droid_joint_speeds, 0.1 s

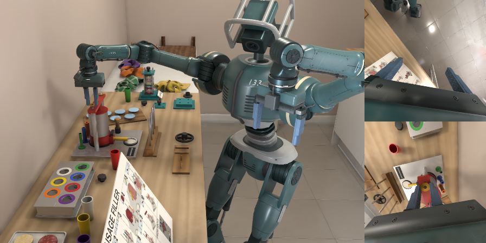R joints 113 65 -102 75 -83 101 -37, 480 -476 240, 0 0 -100, 72 -70 0, 22. L joints -21 129 43 92 -52 102 -152, 400 338 389, 0 0 -100, 0 100 0, 110. Torso joints 409. Base. Camera 1158 797 826, -61 -66 -43, -73 68 1

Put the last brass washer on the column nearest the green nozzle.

[-0.03, 0.01, 0.00, 0.05, 0.00, -0.03, 0.04, 1.00, 0.00, 0.00, 0.00, 0.00, 0.00, 0.00, 0.00, 0.00, 0.000, 0.000, 0.000, 0.00]
